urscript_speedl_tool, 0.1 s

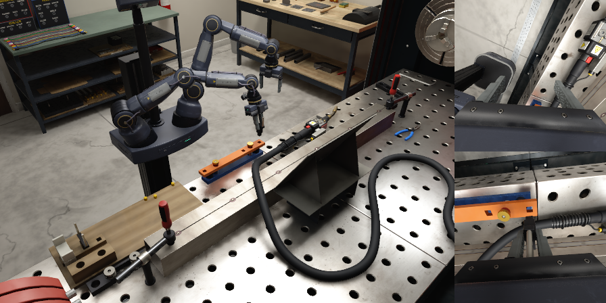R 138 976 1542, 20 95 -24, 77 0 64, 21. L 208 888 1782, 0 100 0, 87 0 -50, 92. Base. Camera 1988, -1 59 81, 100 2 0

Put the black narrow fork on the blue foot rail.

speedl(in_tool([0.003, -0.002, 0.011, 0.00, 0.00, 0.00]), a=5) # right
rq_move(254) # right
speedl(in_tool([0.000, 0.000, 0.000, 0.00, 0.00, 0.00]), a=5) # left
rq_move(41) # left
set_base([0.000, 0.000, 0.00])
